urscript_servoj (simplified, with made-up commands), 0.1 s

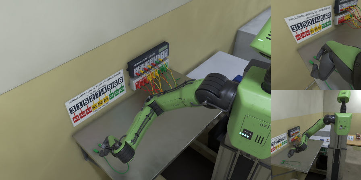R joints -10 50 107 -112 167, 333 -563 107, 39 -57 -73, -85 -52 -5, 9, tips 17 29 107, 18 64 108, 6 43 74, -10 40 66. Torso joints 838. Base. Camera 695 34 1030, -56 -52 -65, -62 78 -8
servoj([-0.1783, 0.8723, 1.8625, -1.9565, 2.9189])
rq_move(231)
set_thumb([0.017, 0.029, 0.107])
set_index([0.018, 0.064, 0.108])
set_middle([0.006, 0.043, 0.074])
set_ring([-0.010, 0.040, 0.066])
set_torso([0.838])
set_base([0.000, 0.000, 0.0000])

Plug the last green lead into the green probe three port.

servoj([-0.0886, 0.8029, 1.6557, -1.9721, 2.9422])
rq_move(230)
set_middle([0.006, 0.044, 0.073])
set_base([0.000, 0.000, -0.0003])
